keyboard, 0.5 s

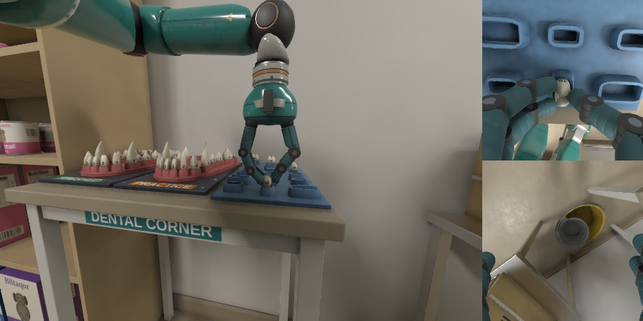R 293 -108 92, 0 100 0, -70 0 72, 126, tips 0 -75 146, 12 74 147, -12 74 147. L 48 65 283, 0 100 -1, 98 0 -21, 10, tips 0 14 146, 12 -13 147, -12 -12 147. Base. Head 46 8. Camera 88, 0 14 99, 100 0 0

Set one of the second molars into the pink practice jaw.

L> a18 r59 w28 q6 x10
